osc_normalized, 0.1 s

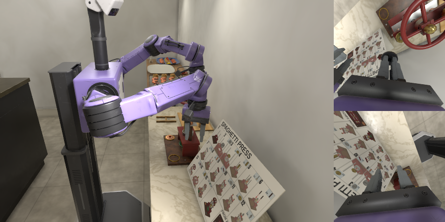R 419 -332 261, 0 0 -100, -93 36 0, 44. L 485 -153 333, 16 -14 -98, 68 74 0, 11. Base. Camera 229 -991 673, 12 90 -41, 99 -12 1

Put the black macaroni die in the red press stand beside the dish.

[0.000, 0.000, 0.000, 0.000, 0.000, 0.000, 0.07, -0.130, 0.016, 0.026, 0.012, 0.001, 0.039, 1.00, 0.000, 0.000, 0.000]
